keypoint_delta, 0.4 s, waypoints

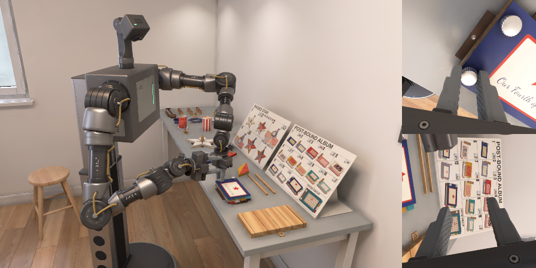R 76 535 1110, 83 16 54, 8 -98 17, 43. L 100 687 1271, -1 100 0, 64 1 -77, 19. Base. Camera 731, 0 34 94, 100 -1 0

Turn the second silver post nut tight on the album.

R500500500 L500500500468500497533500504 B500500500
